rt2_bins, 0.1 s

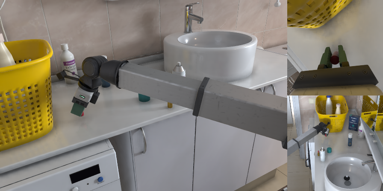R 722 695 45, 23 44 -87, 89 -46 0, 20. Camera -31 768 441, 82 -37 -45, -44 -90 -6

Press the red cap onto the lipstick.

0 124 111 134 128 129 114 227
